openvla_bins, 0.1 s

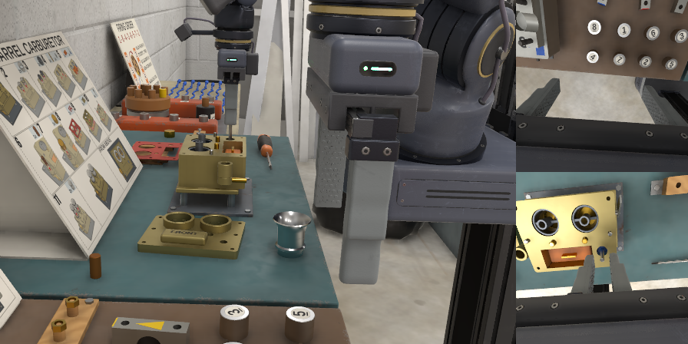R -49 -100 1028, -4 95 30, -2 -30 95, 19. L 55 32 377, -4 95 30, -3 -30 95, 110. Base. Camera 1128, 5 -95 -30

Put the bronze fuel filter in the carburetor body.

123 129 116 129 116 126 45 128 128 128 128 128 128 255 128 128 128
